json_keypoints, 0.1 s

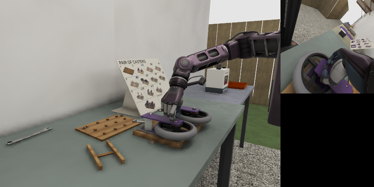R 418 -55 78, 0 0 -100, -32 95 0, 11, tips 14 23 91, 14 56 92, 5 36 62, -8 33 55, -18 33 50. Base. Camera 18 457 307, 73 -65 -21, -66 -75 1
{"arm": {"points": [417.4, -54.9, 197.9, 422.7, -69.9, 78.0, 412.8, -40.7, 77.9], "thumb": [14.4, 22.7, 90.8], "index": [14.4, 56.1, 92.0], "middle": [5.2, 36.2, 62.0], "ring": [-8.5, 33.4, 55.1], "little": [-18.2, 33.0, 50.2]}, "base": [0.0, 0.0, 0.000]}

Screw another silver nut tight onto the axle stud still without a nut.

{"arm": {"points": [415.5, -54.6, 197.4, 427.2, -65.1, 77.5, 404.5, -44.3, 77.4], "thumb": [14.4, 22.8, 90.8], "index": [14.3, 56.1, 91.9], "middle": [5.2, 36.5, 61.8], "ring": [-8.6, 33.6, 54.3], "little": [-18.2, 33.3, 49.8]}, "base": [0.1, -0.1, 0.000]}
